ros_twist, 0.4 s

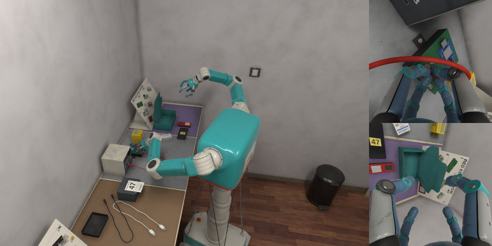R 483 -315 390, 66 12 -74, 73 -33 60, 69, tips 0 -42 123, 41 0 123, 0 41 123, -41 0 123. L 619 71 57, 66 0 -75, 64 53 56, 3, tips 0 11 123, 9 0 122, 0 -6 121, -16 0 124. Base. Camera -324 1164 1319, 38 -71 -59, -87 -49 2

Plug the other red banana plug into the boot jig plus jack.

right_twist: {linear: {x: 0.000, y: 0.000, z: 0.000}, angular: {x: 0.00, y: 0.00, z: 0.00}}
right_gripper: {position: 0.070}
right_thumb: {thumb_x: 0.000, thumb_y: 0.000, thumb_z: 0.000}
right_index: {index_x: 0.000, index_y: 0.000, index_z: 0.000}
right_middle: {middle_x: 0.000, middle_y: 0.000, middle_z: 0.000}
right_ring: {ring_x: 0.000, ring_y: 0.000, ring_z: 0.000}
left_twist: {linear: {x: 0.001, y: -0.002, z: 0.006}, angular: {x: 0.00, y: 0.00, z: 0.00}}
left_gripper: {position: 0.000}
left_thumb: {thumb_x: 0.000, thumb_y: 0.000, thumb_z: 0.000}
left_index: {index_x: 0.000, index_y: 0.000, index_z: 0.000}
left_middle: {middle_x: 0.000, middle_y: 0.000, middle_z: 0.000}
left_ring: {ring_x: 0.000, ring_y: 0.000, ring_z: 0.000}
cmd_vel: {linear: {x: 0.000, y: 0.000}, angular: {z: 0.000}}
